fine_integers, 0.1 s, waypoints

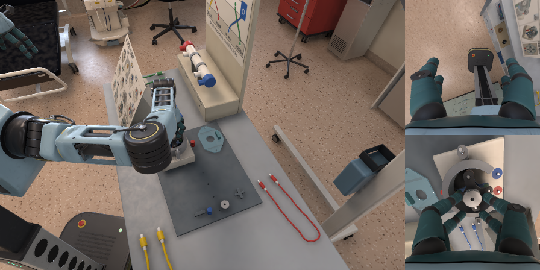R 346 -455 117, 0 0 -100, -33 94 0, 34, tips 19 -25 131, 19 25 131, -19 21 130, -19 -21 130. L 446 138 356, 0 0 -100, 0 -100 0, 112, tips 19 66 131, 19 -66 131, -19 -66 131, -19 66 131. Base. Camera -233 -677 848, 62 10 -78, 16 -99 0
34624,-45502,11650,-5222,30976,65,3357,1893,-2466,13104,1857,2511,13091,-1857,2059,13005,-1857,-2081,13024,44627,13761,35617,-31401,-9,26,11170,1857,6611,13104,1857,-6608,13104,-1857,-6607,13104,-1857,6615,13101,0,0,0

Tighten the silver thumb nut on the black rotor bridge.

33839,-44524,11667,-15030,27604,83,3201,1893,-2411,13101,1857,2434,13072,-1857,2359,13105,-1857,-2308,13073,44605,13744,35626,-31413,-9,6,11170,1857,6611,13104,1857,-6608,13104,-1857,-6607,13104,-1857,6615,13101,20,-34,5
